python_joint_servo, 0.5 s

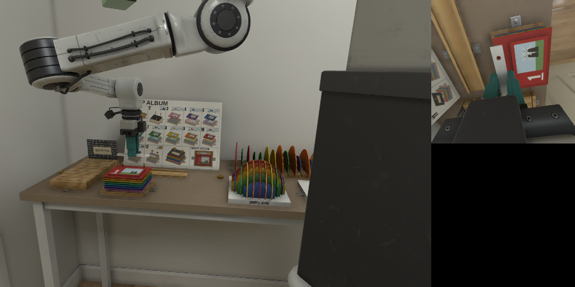R joints -71 76 104 106 -73 -80 87, 718 107 92, 0 -1 -100, -83 56 0, 17. Torso joints 488. Base. Camera -208 326 372, 83 -50 -25, -51 -86 4
arm.servo_j([-1.244, 1.329, 1.819, 1.843, -1.271, -1.402, 1.516])
arm.gripper.move(0.017)
torso.move(0.488)
base.move(0.000, 0.000, 0.000)

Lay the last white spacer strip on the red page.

arm.servo_j([-1.247, 1.304, 1.842, 1.824, -1.242, -1.383, 1.524])
arm.gripper.move(0.010)
